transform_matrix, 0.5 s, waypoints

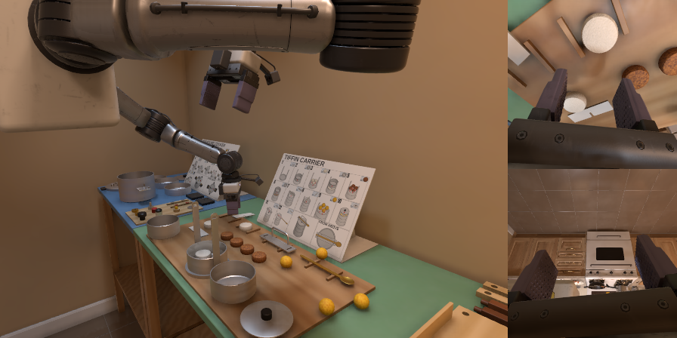R 277 -196 1332, -36 0 -93, 18 -98 -7, 94. L 505 176 955, 3 -3 -100, -63 -78 0, 56. Base. Camera -31 -741 1331, 55 81 -21, 82 -57 -3
right matrix: 0.916 0.182 -0.359 0.277 0.195 -0.981 0.000 -0.196 -0.352 -0.070 -0.933 1.332; gripper: 0.094
left matrix: 0.778 -0.627 0.032 0.505 -0.627 -0.779 -0.025 0.176 0.041 -0.001 -0.999 0.955; gripper: 0.056
base: 0.000 0.000 0.000

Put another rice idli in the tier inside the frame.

right matrix: 0.916 0.182 -0.359 0.277 0.195 -0.981 0.000 -0.196 -0.352 -0.070 -0.933 1.333
left matrix: 0.777 -0.628 0.038 0.524 -0.628 -0.778 -0.028 0.158 0.047 -0.002 -0.999 0.895
